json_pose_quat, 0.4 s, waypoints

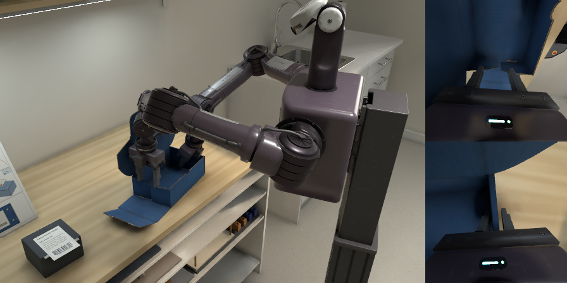R 531 -195 24, 40 -16 -90, -13 -98 12, 23. L 551 37 85, 2 -1 -100, -99 14 -2, 56. Base. Camera -35 983 850, 31 -81 -49, -93 -36 1
{"right": {"position": [0.531, -0.195, 0.024], "rotation": [0.072, 0.973, -0.053, 0.212], "gripper": 0.023}, "left": {"position": [0.551, 0.037, 0.085], "rotation": [0.006, -0.655, 0.755, -0.010], "gripper": 0.056}, "base": [0.000, 0.000, 0.000]}

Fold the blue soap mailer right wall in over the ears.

{"right": {"position": [0.531, -0.206, 0.004], "rotation": [0.093, 0.972, -0.057, 0.208], "gripper": 0.021}, "left": {"position": [0.551, 0.037, 0.075], "rotation": [0.000, -0.655, 0.755, 0.000]}}
